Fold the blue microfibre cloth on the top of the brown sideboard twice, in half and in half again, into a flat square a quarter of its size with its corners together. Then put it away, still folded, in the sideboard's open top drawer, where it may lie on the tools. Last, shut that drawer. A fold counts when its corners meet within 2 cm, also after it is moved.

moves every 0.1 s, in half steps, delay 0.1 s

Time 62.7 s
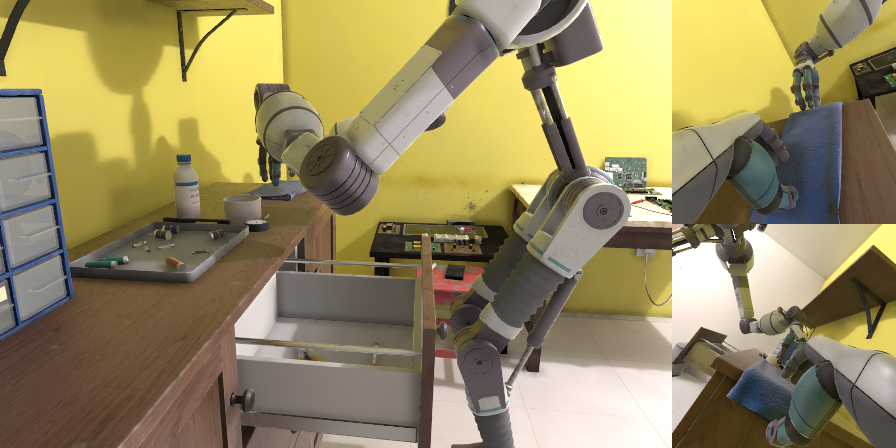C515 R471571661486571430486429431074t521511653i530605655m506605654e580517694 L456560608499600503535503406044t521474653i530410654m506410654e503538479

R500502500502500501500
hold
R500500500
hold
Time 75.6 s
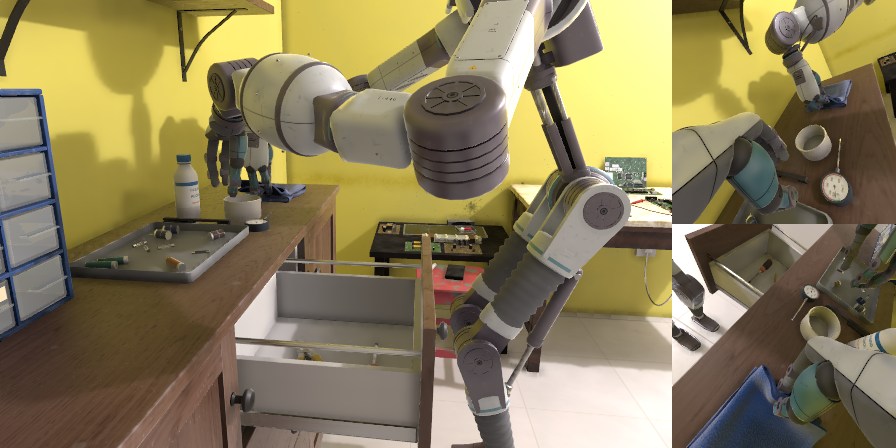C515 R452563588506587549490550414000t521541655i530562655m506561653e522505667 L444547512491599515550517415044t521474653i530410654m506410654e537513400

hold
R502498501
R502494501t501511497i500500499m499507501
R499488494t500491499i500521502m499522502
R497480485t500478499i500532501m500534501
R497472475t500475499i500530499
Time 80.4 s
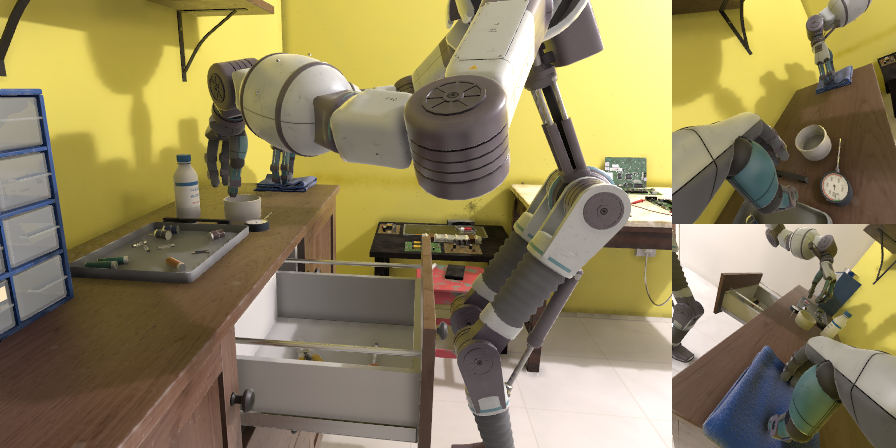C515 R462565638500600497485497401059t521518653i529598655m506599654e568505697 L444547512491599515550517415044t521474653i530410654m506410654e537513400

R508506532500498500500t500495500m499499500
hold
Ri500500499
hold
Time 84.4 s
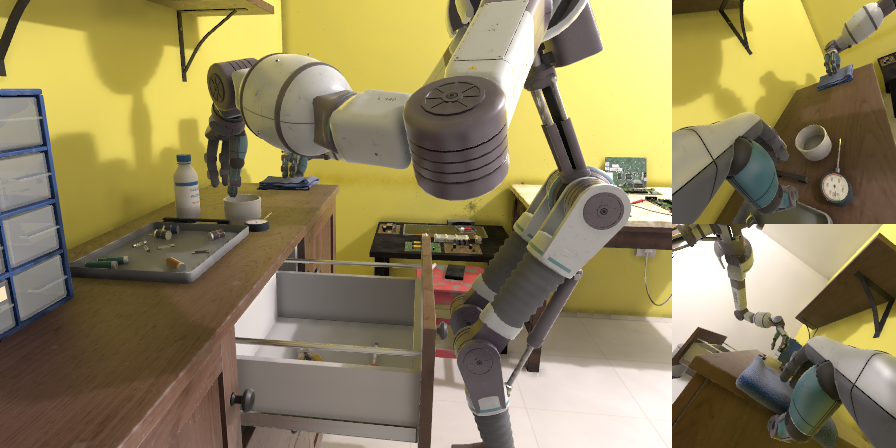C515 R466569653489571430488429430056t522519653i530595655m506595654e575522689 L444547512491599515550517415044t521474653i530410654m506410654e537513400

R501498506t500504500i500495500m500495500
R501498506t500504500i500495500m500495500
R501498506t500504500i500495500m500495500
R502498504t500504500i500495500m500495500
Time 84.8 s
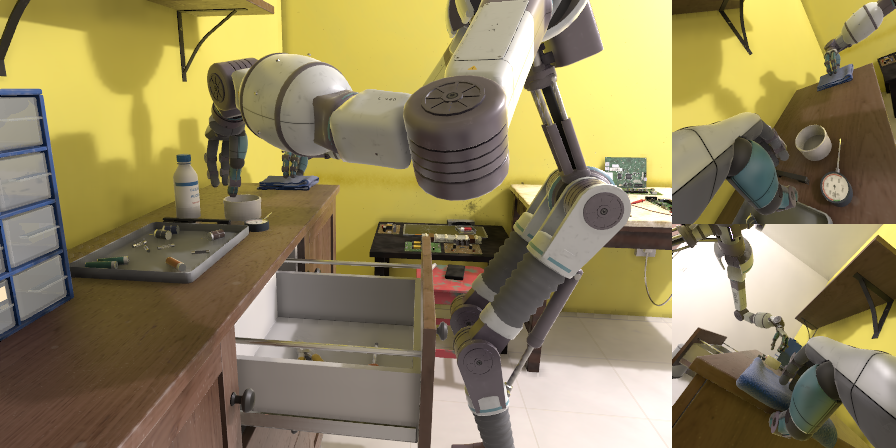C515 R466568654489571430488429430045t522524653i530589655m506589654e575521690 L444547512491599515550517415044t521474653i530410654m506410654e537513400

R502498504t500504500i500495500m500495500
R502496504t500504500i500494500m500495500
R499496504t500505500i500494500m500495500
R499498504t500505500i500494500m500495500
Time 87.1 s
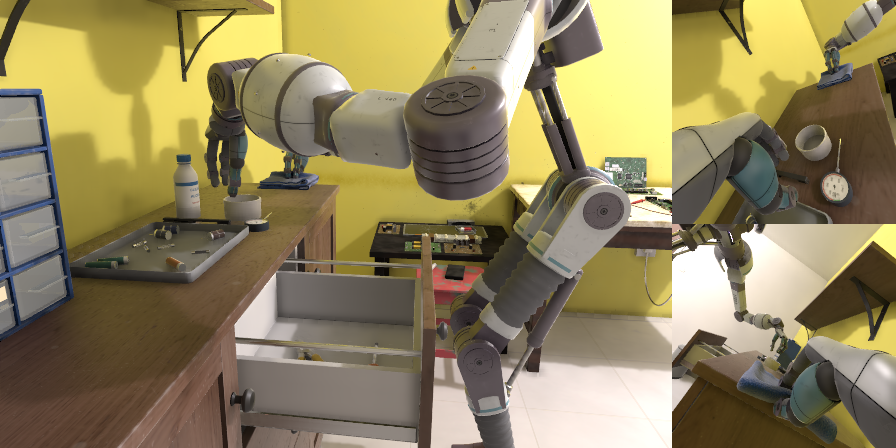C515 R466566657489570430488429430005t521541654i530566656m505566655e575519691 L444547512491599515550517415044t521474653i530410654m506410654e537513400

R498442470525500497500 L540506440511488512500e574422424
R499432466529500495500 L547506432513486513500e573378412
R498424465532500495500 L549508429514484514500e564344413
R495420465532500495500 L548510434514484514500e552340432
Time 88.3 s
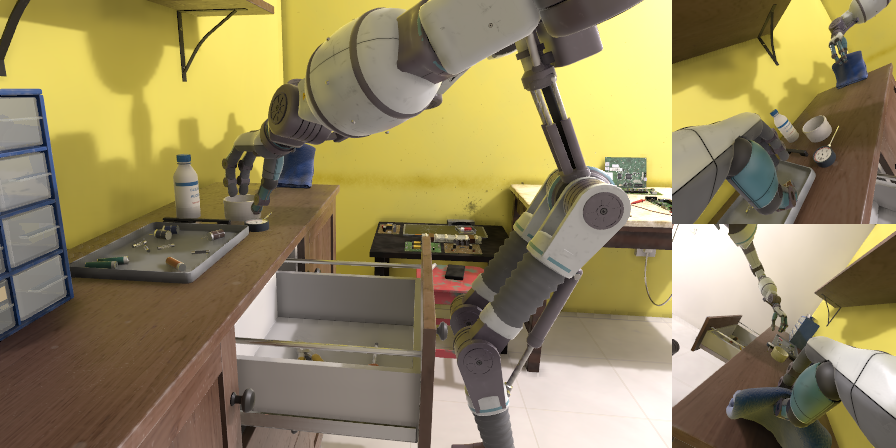C515 R466541646493592462485461409004t521541654i530566656m505565654e579500703 L459549489471592527561539431044t521474653i530410654m506410654e560469375

R499482492507500498500 L509502489503498503500e507484498
R501482493507500498500 L509502489503498503500e514490496
R502480491508498499500 L510502488503498503500e518498497
R503480487507498501500 L512502489503496503500e524506496
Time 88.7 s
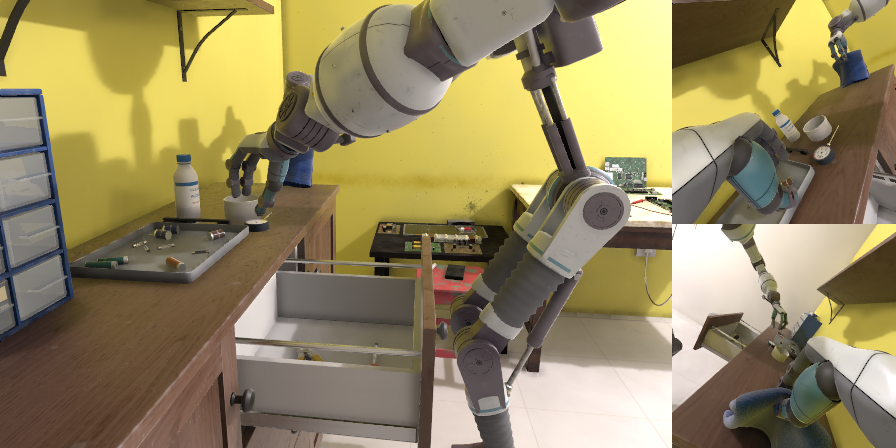C515 R466538645494594467484466407004t521541654i530566656m505565654e579498704 L460549486469591528561541432044t521474653i530410654m506410654e562466374

R502480481507500501500 L511502486503496505500
R505480478507500498500 L512502482503496505500
R506480477507500498500 L513504480503496503500
R506482474507500498500e495484503 L513504480503496503500
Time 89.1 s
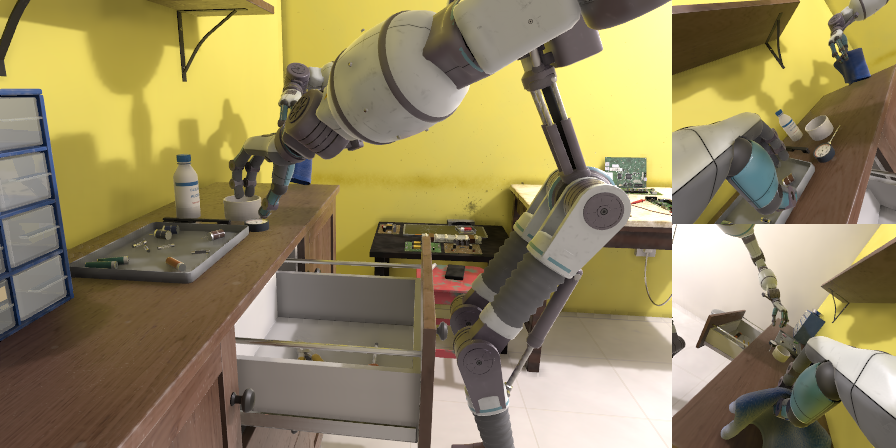C515 R466534642495596472484471406004t521541654i530566656m505565654e578496705 L463550483466589529561545435044t521474653i530410654m506410654e568468374

R504482475507500498500 L512502482505496504500
R503480477506500499500 L512502482503496505500
R509484466506500499500 L517504475505494507500
R516484436508500499500m501495498 L529504457508490509500
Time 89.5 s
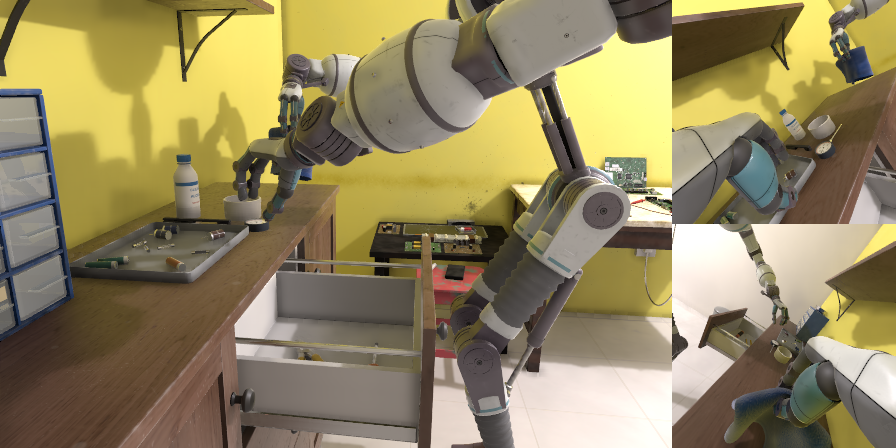C515 R468530637496597476484476404004t521540654i530566656m505565654e576493705 L465550479463588530562548438044t521474653i530410654m506410654e577471373

R522486405508500499500 L543508437513484513500
R528490389506498499500 L552510426514482514500
R529496387503500500500 L552512426516482515500
R528502389503500500500e468516485 L552512429514484514500
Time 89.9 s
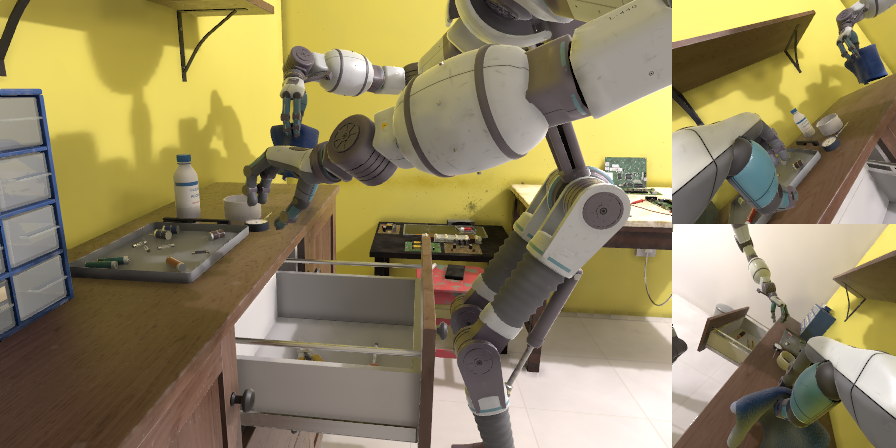C515 R471528620497598482484481403004t521540654i530565656m506565654e573495704 L473551468453582533564557448044t521474653i530410654m506410654e600480376

R525504392503500500500 L557512433513484513500
R525502392503500500500 L564510436511484512500
R528500389503500500500 L572512442510484510500
R528500389 L579510453507484508500
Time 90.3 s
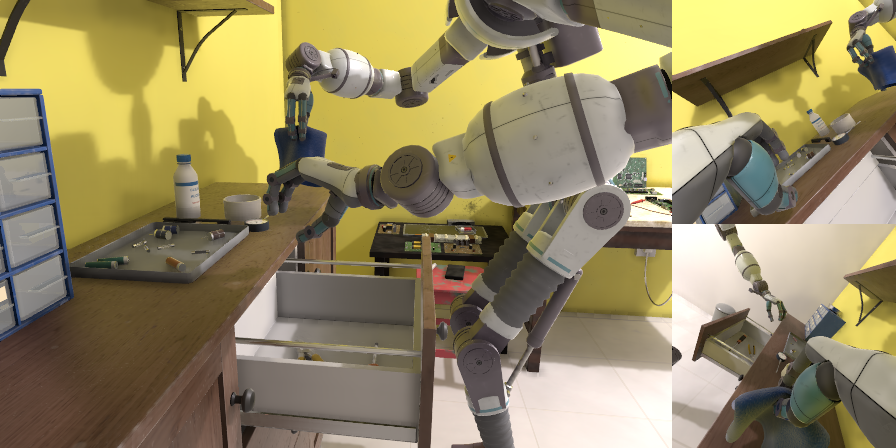C515 R477528598497599485484484403004t521540654i530565656m506565654e565499700 L485553453442574534563567461044t521474653i530410654m506410654e627486384

R526502390503500500500 L584510462503486503500
R528502392 L585510471502486501500
R528502392503498500500 L587510475500488500500
R528506392e437530447 L588510476500488500500
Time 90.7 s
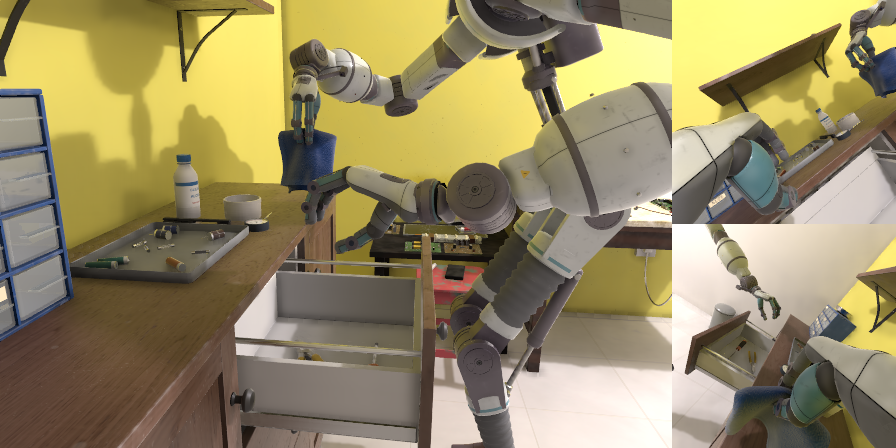C515 R482529577497599487483487402004t521540654i530565656m506565654e554506692 L499554445436571530564571469044t521474653i530410654m506410654e649484395

R531508391501500498500 L588508476500488500500
R534512394 L587508475500488500500
R539518398502500501500 L588508476500488500500
R540524399502500501500 L588510476501488498500
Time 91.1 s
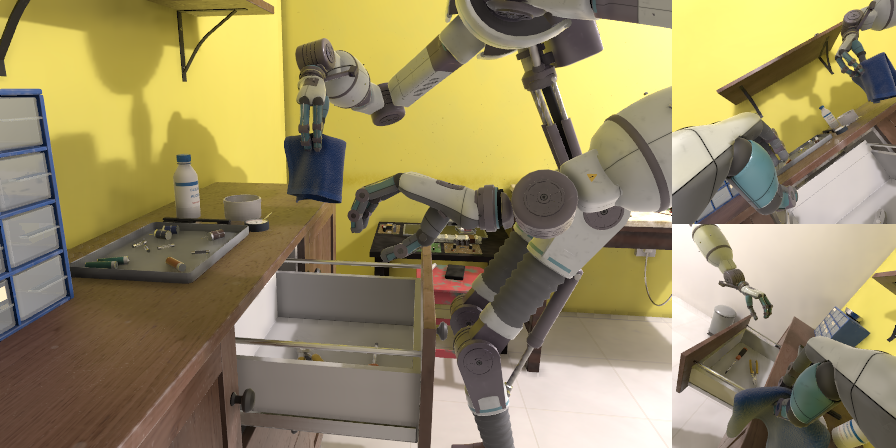C515 R488530555498599489483489402004t521540654i530565656m506565654e542513679 L518556440433571524566571475044t521474653i530410654m506410654e667478408

R543526399 L588510476501488498500
R546528401 L587510475500488500500
R546532404 L587508475500488500500
R546532404 L588508476500488500500
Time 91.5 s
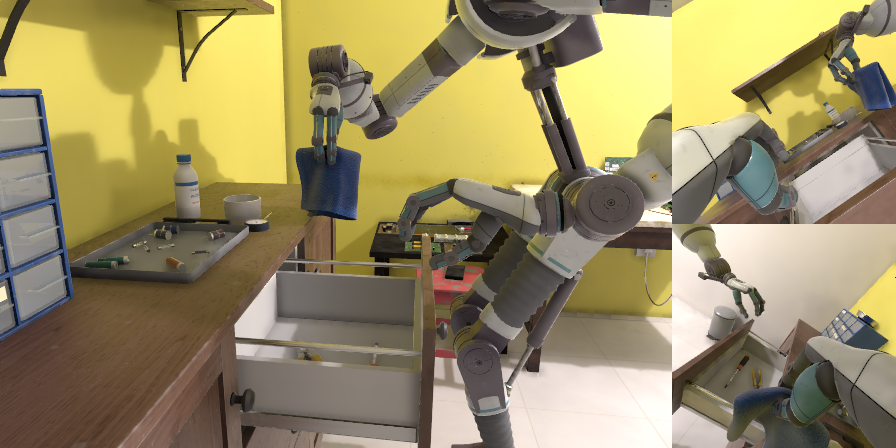C515 R497536532498599490483490402004t521540654i530565656m506565654e533522664 L538558434432571517568571482044t521474653i530410654m506410654e680469421

R545534405 L583508477500490500500
R541542410 L567508480502492501500e532480549
R537554419 L547506486503494500500e526492544
R530566437 L523504493
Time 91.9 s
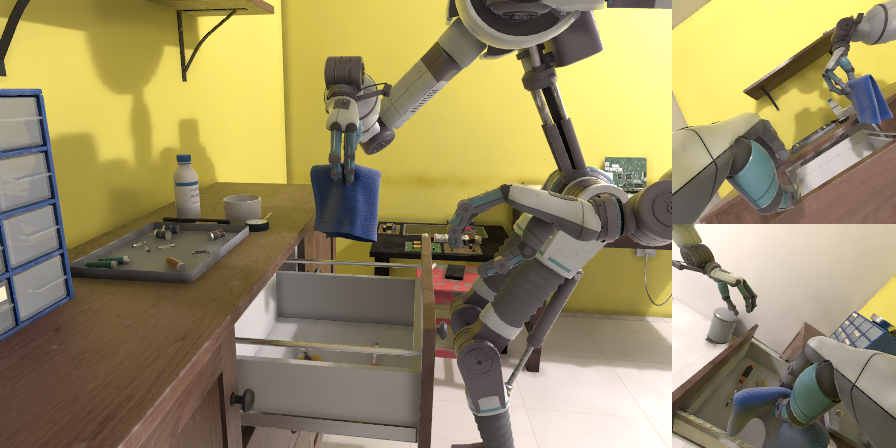C515 R506544512498599490483490402004t521540654i530565656m506565654e530532648 L555559429430570512569571487044t521474653i530410654m506410654e688463432

R521578458
R509584479
R503580493
R501568498t501519494
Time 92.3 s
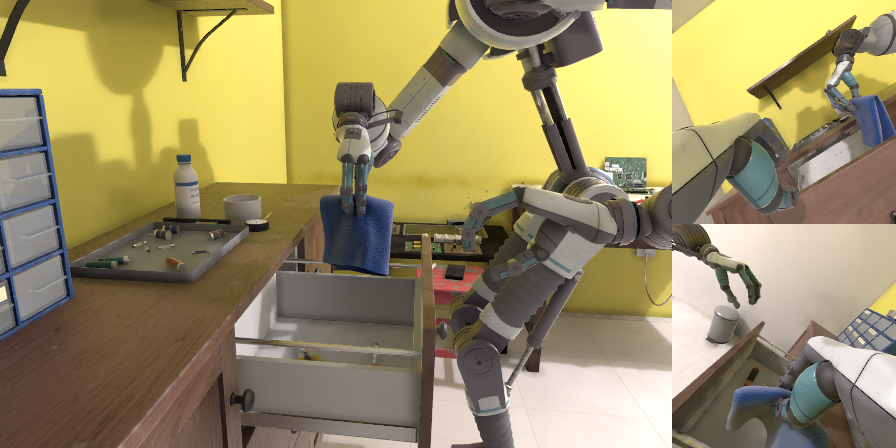C515 R511560502498599490484490402004t521540654i530565656m506565654e535541640 L558560428430571512570571489044t521474653i530410654m506410654e690463436

R500550500 L502500501
R500528500
hold
hold
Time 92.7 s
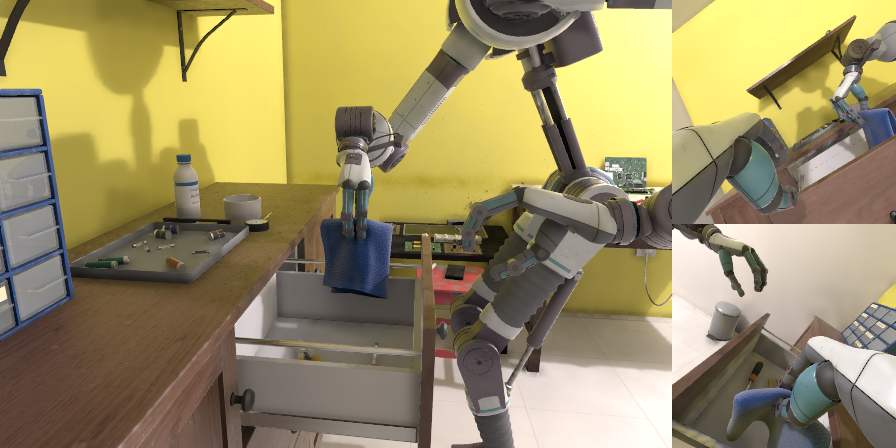C515 R511571502498599490484490402004t521540654i530565656m506565654e540544641 L558560429430571512570571489044t521474653i530410654m506410654e690462436

hold
hold
hold
hold
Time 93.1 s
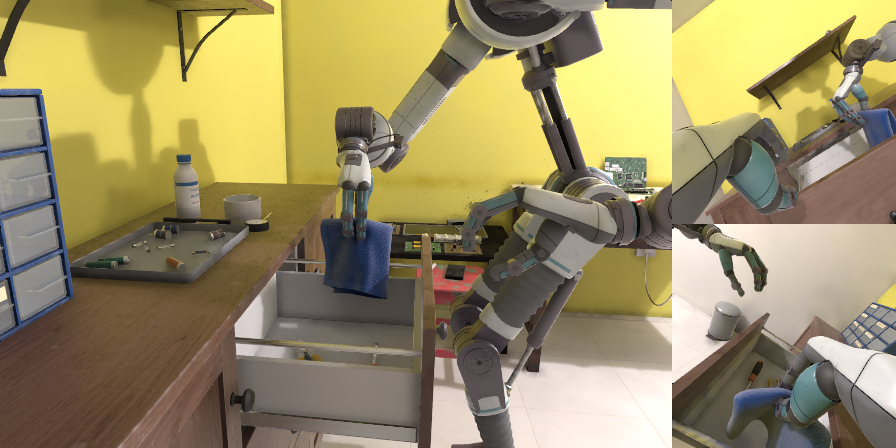C515 R511571502498599490484489402004t521540654i530565656m506565654e540544641 L558560429430571512570571489044t521474653i530410654m506410654e690462435

hold
hold
hold
hold
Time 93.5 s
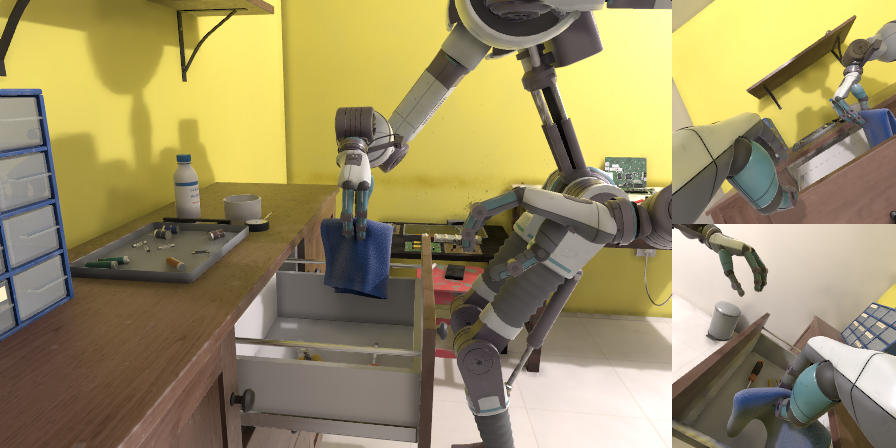C515 R511571502498599490484489402004t521540654i530565656m506565654e540544641 L558560429430571512570571489044t521474653i530410654m506410654e690462435

hold
hold
hold
hold
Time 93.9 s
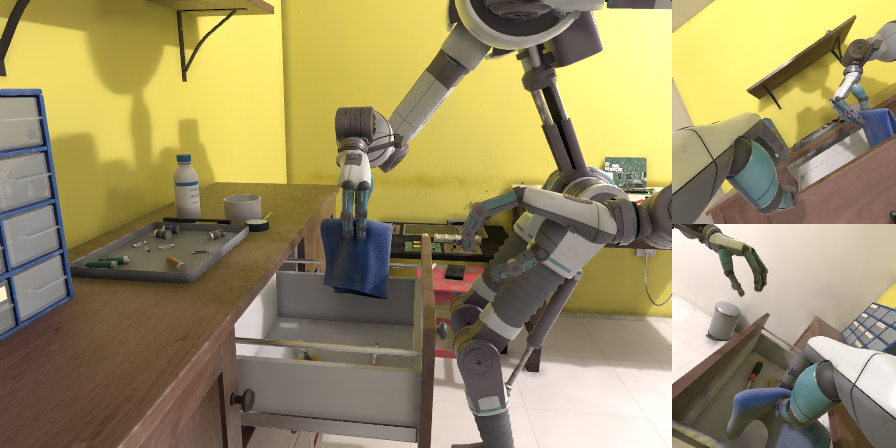C515 R511571502498599490484489402004t521540654i530565656m506565654e540544641 L558560429430571512570571489044t521474653i530410654m506410654e690462435

hold
R497518495508500496500
R493538489517500495500
R492556481525498494500
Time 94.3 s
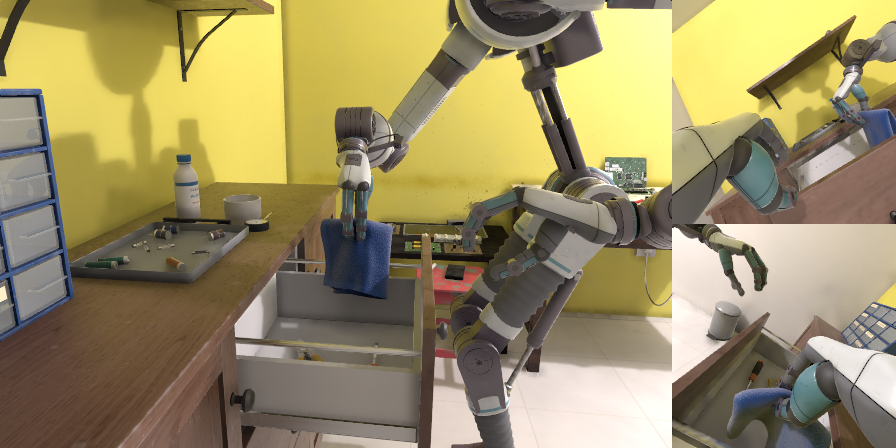C515 R511571502498599490484490402004t521540654i530565656m506565654e539544640 L558560429430571512570571489044t521474653i530410654m506410654e690462435

R492562475529498495500 L498500499
R492562468531500494500
R493556464529500495500
R494550457529500495500
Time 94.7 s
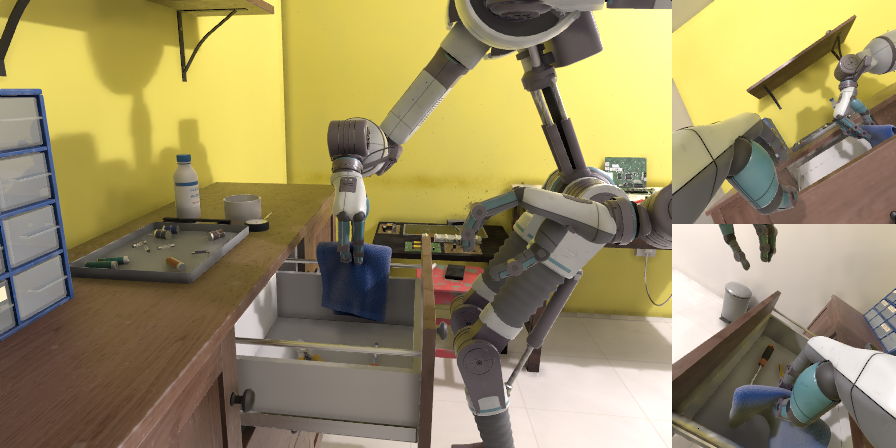C515 R509583499502600508484508402004t521540654i530565656m506565654e533544628 L558560429430571512570571489044t521474653i530410654m506410654e690462435

R493548451528498497500
R492544440524500496500
R491540434520500498500
R491534431514500498500e483490409
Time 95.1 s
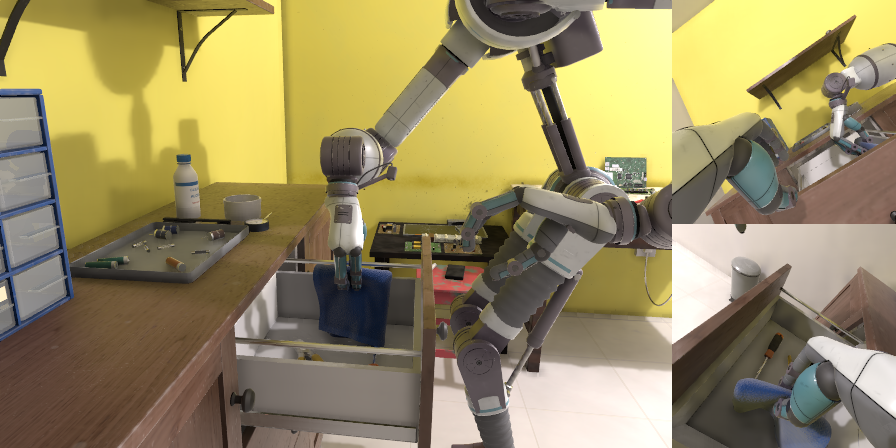C515 R508594489506595530485530406004t521540654i530565655m506564654e526544608 L558560428430571512570571489044t521474653i530410654m506410654e690462436

R491532434510500500500
R489532437507500501500
R492536440
R492536443503500500500
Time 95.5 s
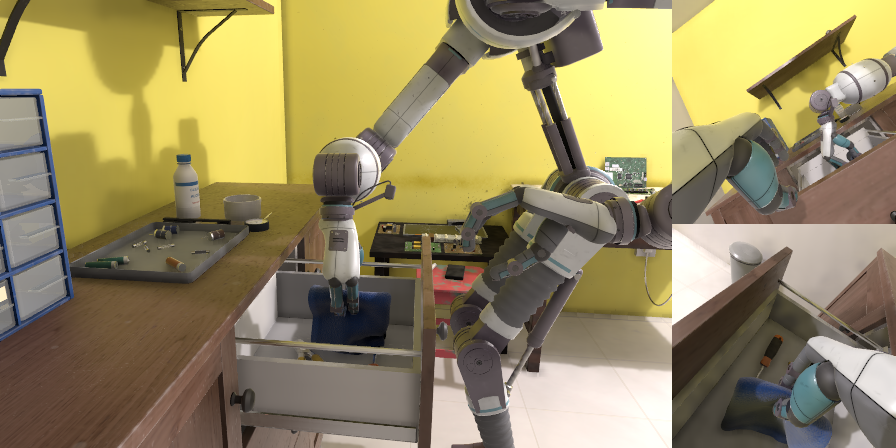C515 R506600478507592538485538409004t521540654i530565655m506564654e524542590 L558560428430571512570571489044t521474653i530410654m506410654e690462435

R493538445503500500500
R493538448
R493540454502500501500
R496538461
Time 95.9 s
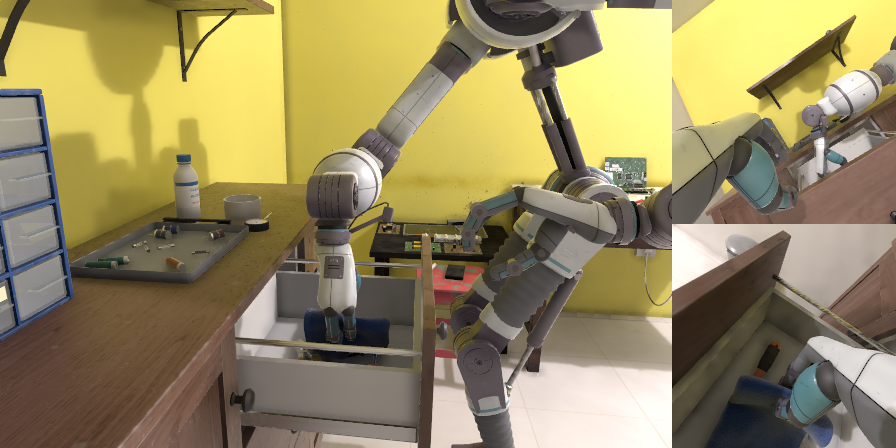C515 R504609465508591541486541410004t521540654i530565655m506564654e525542576 L558560428430571512570571489044t521474653i530410654m506410654e690462435

R496532466
R498518480500500500500
hold
hold
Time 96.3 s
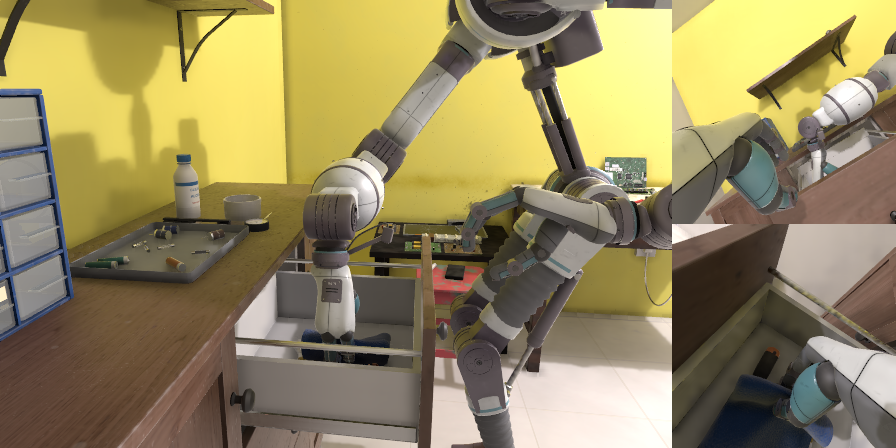C515 R503615458508591542485542411004t521540654i530565655m506564654e528541567 L558560428430571512570571489044t521474653i530410654m506410654e690462435

hold
hold
R500502500
hold
